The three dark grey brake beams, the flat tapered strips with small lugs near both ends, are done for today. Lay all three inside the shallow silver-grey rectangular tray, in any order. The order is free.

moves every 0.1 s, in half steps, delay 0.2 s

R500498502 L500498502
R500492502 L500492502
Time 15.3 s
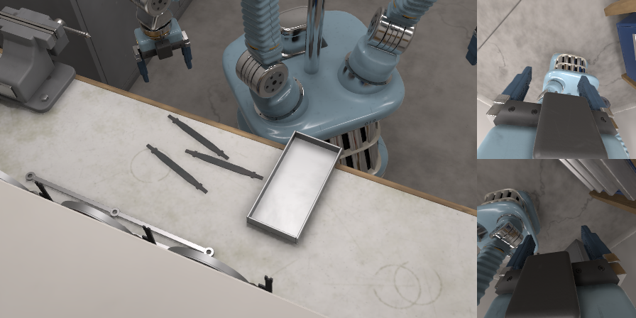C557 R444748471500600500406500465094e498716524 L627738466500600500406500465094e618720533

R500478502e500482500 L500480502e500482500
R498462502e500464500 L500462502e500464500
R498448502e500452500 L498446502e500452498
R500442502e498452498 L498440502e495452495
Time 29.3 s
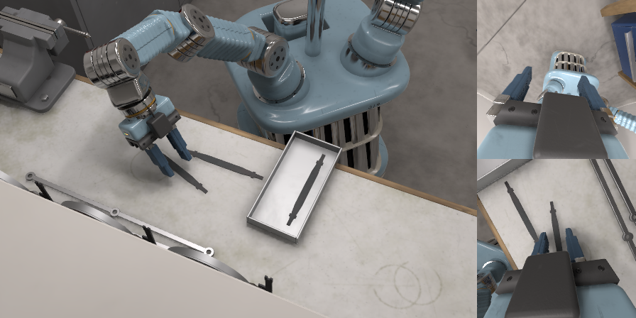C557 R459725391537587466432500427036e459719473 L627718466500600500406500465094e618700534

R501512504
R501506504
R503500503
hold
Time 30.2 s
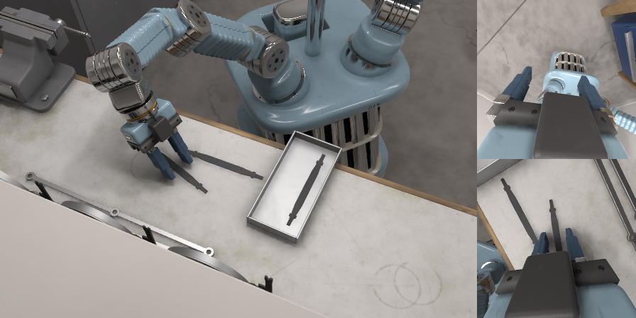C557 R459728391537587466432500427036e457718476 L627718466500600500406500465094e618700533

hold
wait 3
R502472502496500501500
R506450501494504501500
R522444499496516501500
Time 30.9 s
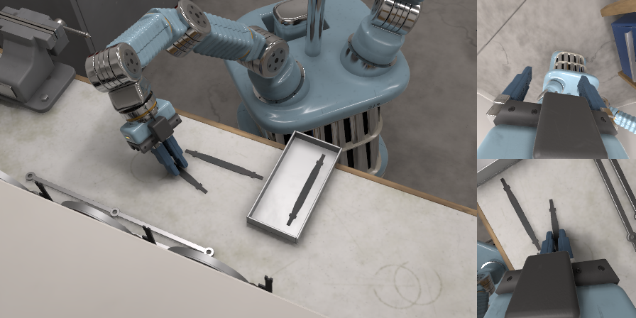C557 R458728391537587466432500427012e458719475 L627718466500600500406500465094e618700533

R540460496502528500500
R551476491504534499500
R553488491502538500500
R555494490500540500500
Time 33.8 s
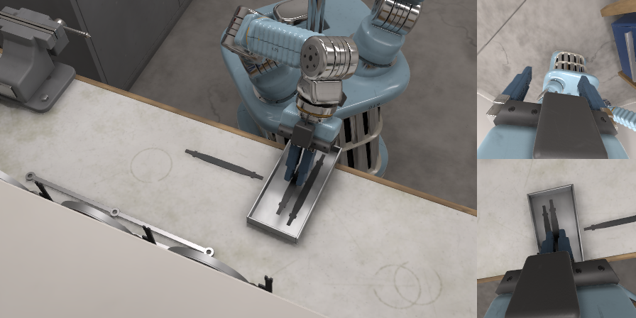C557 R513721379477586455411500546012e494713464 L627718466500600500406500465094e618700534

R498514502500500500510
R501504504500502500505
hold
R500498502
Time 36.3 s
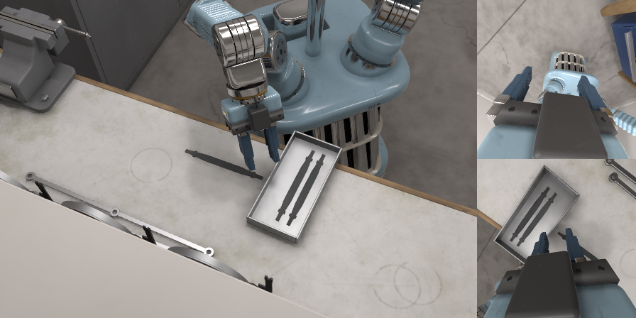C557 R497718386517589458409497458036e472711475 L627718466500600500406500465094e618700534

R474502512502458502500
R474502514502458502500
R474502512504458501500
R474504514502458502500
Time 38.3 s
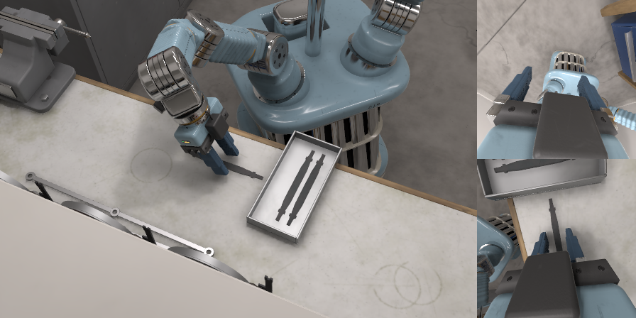C557 R482728393537591482458500409036e464719469 L627718466500600500406500465094e618700534

hold
hold
R500498502500500500464
hold
hold
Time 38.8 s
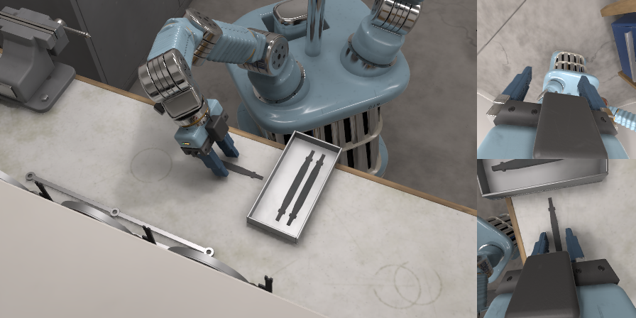C557 R482728392537591482458500409036e464719469 L627718466500600500406500465094e618700534

hold
hold
hold
hold
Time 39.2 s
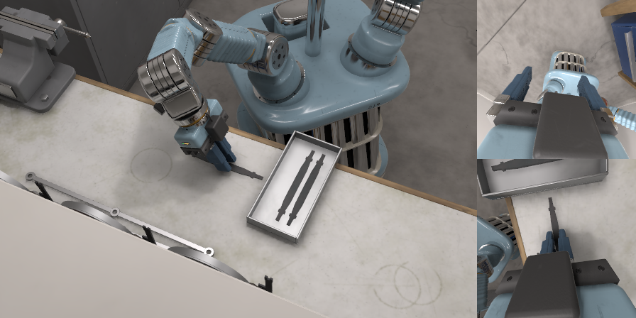C557 R482728393537591482458500409012e464719469 L627718466500600500406500465094e618700534

hold
R502472502498502500500
R504450501494506501500
R512446499496518501500
R518462496500530500500
R521478493502536500500
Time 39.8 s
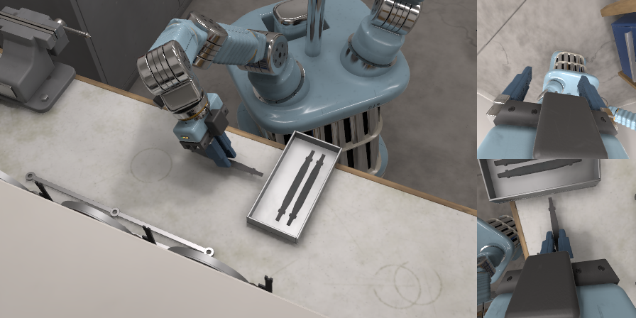C557 R482723392536591480455498411012e467719467 L627718466500600500406500465094e618700533

R521486493502538500500
R522492495502540500500
R521494493502540498500e496488521
R519494494500540498500e496488519
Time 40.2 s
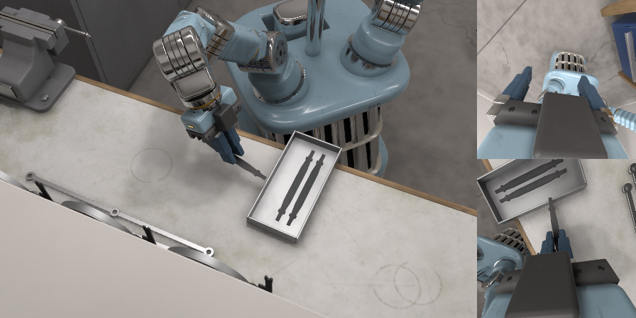C557 R486719391530591473435499424012e470716468 L627718466500600500406500465094e618700534

R521494493500540500500
R521494493498540500500
R521496493498540500500
R519494494500540500500
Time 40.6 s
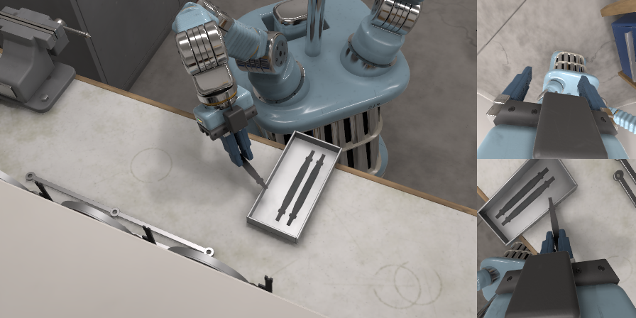C557 R491719388521591465414500448012e471713473 L627718466500600500406500465094e618700534

R521494493500540500500
R523496493500540500500
R522496495498538500500
R521494493500538500500
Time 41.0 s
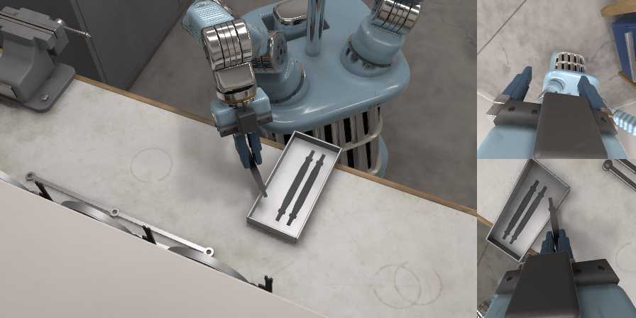C557 R495719387510591461403500474012e474711474 L627718466500600500406500465094e618700534

R521494493500540500500
R523496493500540500500
R521496493498540500500
R521496493498540500500
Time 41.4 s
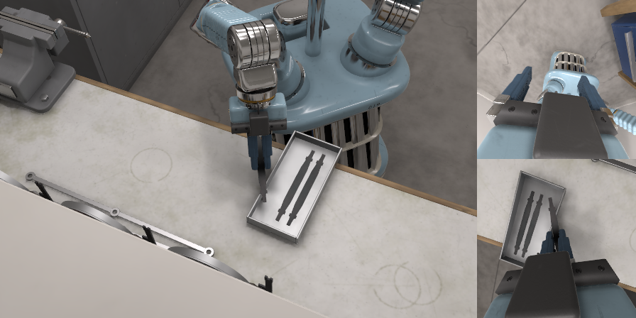C557 R498718385501591459400500498012e478711472 L627718466500600500406500465094e618700534

R521498491500540500500
R521498493500540500500
R523500491500538500500
R527506490500534500500
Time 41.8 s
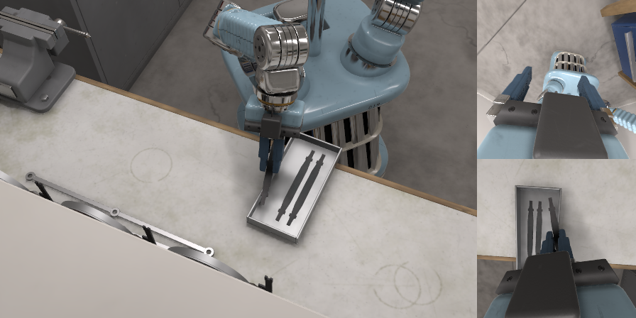C557 R503719383488591461404500528012e487712466 L627718466500600500406500465094e618700534

R527514490500526500500
R520512496500514500500
R508504500498506500500
R502498502
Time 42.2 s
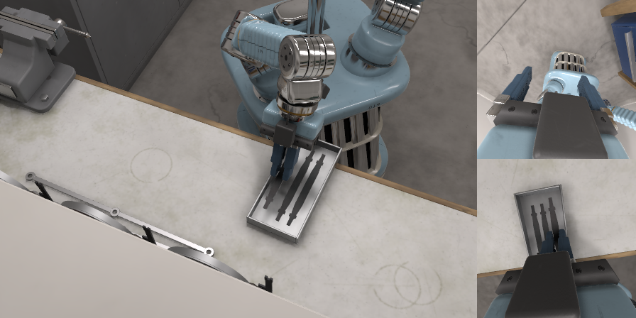C557 R508721381481591464411500545012e494715462 L627718466500600500406500465094e618700534

hold
hold
hold
R500510502
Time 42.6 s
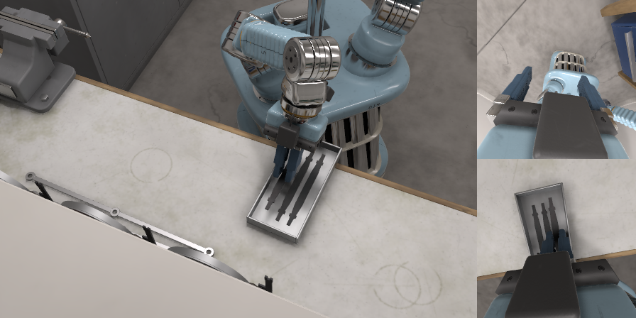C557 R508721381481591463411500546012e494714462 L627718466500600500406500465094e618700534

R500524502
R498526502
R499516504502500500510
R500506502502500500505
R500500502
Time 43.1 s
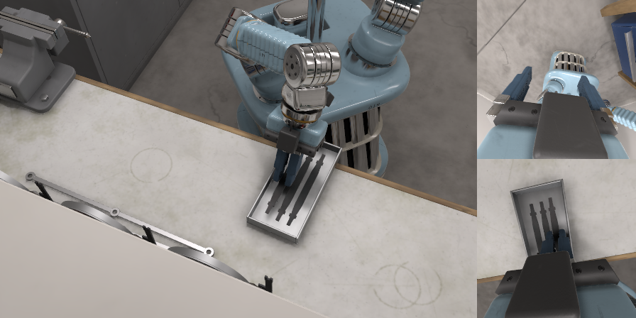C557 R508725381481591463411500546012e490713464 L627718466500600500406500465094e618700534

hold
hold
hold
hold
R501472504
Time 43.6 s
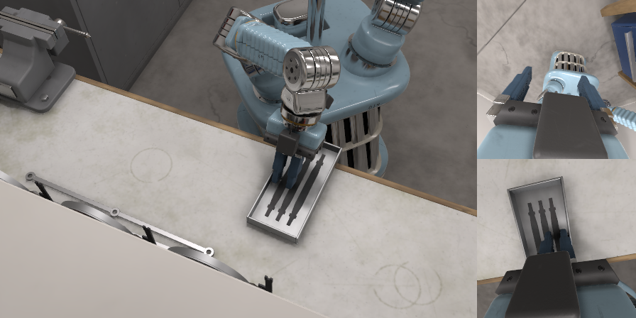C557 R508726381481591464411499546017e490714464 L627718466500600500406500465094e618700534

R502448508498500500500
R504434518496500499500
R502438528494500499540
R499450541500500500540
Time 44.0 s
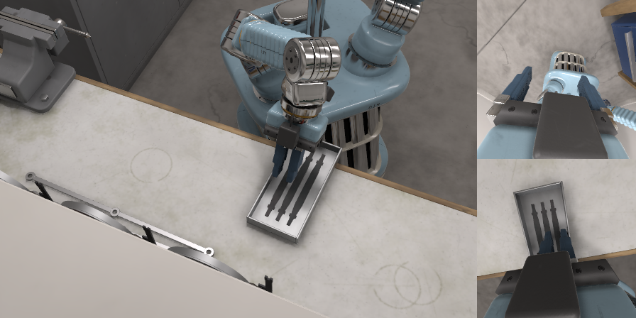C557 R508719382481591463411500546017e496714462 L627718466500600500406500465094e618700534

R497464552506500501540
R496476558511502502530
R494478559511502502500e508480527
R495480552511500502500e517478533
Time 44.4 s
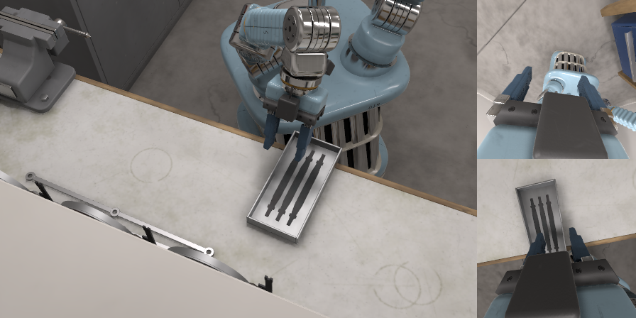C557 R508711390481592464411500546057e498712465 L627718466500600500406500465094e618700534

R496480550510500500500e520478535
R496482548510500500500e517478533
R495482554508500500500e511476541
R493474571e491468561
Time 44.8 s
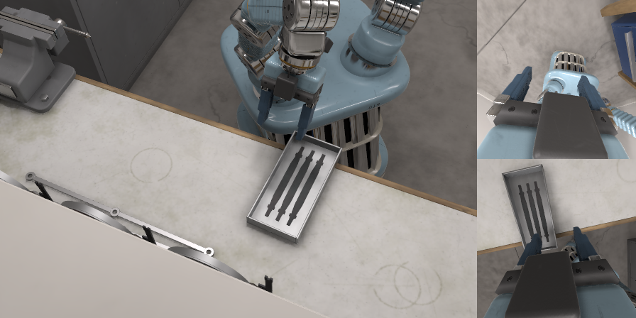C557 R508708400480594471411496546065e499708471 L627718466500600500406500465094e618700533

R490472578e482468567
R491480553502502500500e488480541
hold
hold
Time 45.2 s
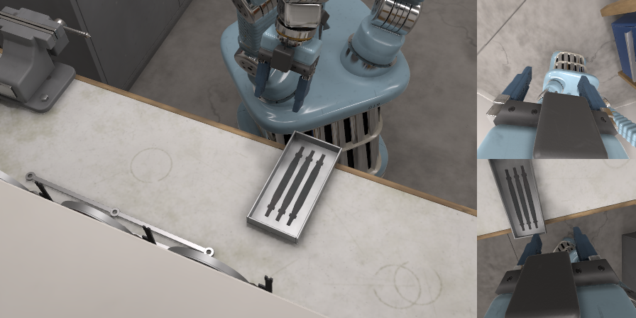C557 R506703414480594473411494546065e498701485 L627717466500600500406500465094e618700533

hold
hold
hold
hold
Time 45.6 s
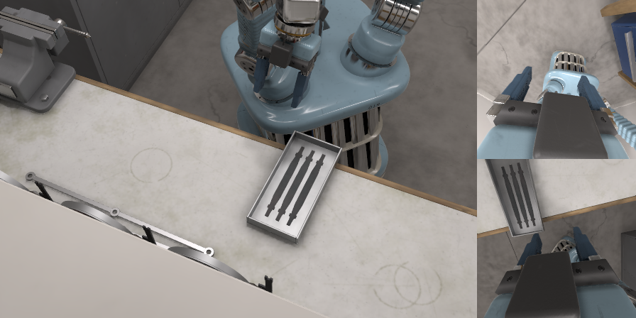C557 R506704413480595474412494546065e498701484 L627718466500600500406500465094e618700533

hold
hold
hold
hold
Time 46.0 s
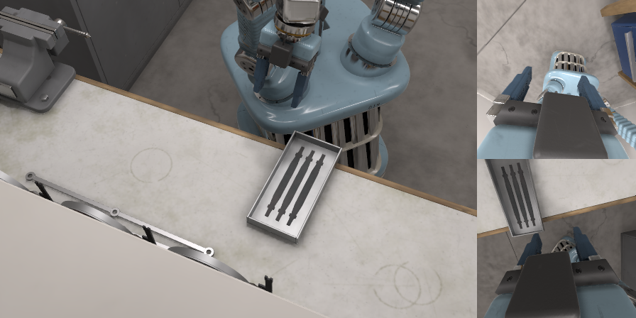C557 R506704413480595475412494546065e498701484 L627718466500600500406500465094e618700533

hold
hold
hold
hold
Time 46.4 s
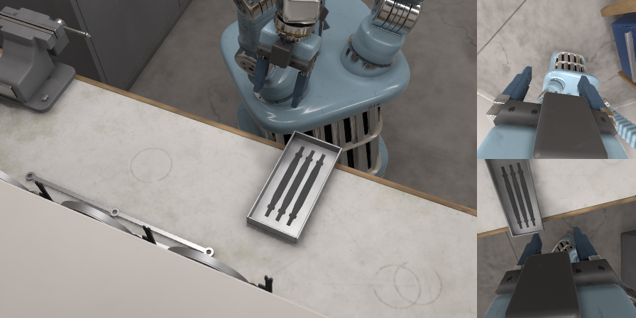C557 R506704413480595474412494546065e498701484 L627718466500600500406500465094e618700533

done
